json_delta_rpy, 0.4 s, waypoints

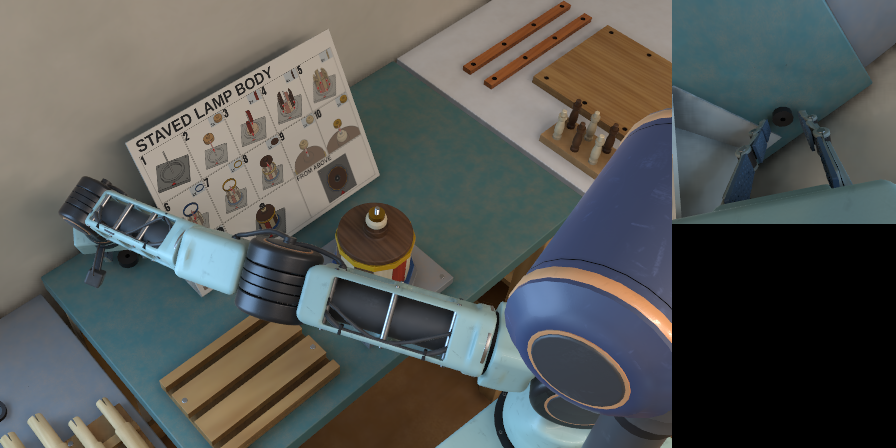R 746 249 836, 35 -21 -92, 50 86 -1, 51. Base. Camera -162 518 2028, 48 -39 -78, -62 -78 1

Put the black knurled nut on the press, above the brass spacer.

{"arm": {"position": {"x": 0.8, "y": -0.2, "z": -8.4}, "rotation": {"roll": 0.1, "pitch": -0.1, "yaw": 0.0}}}
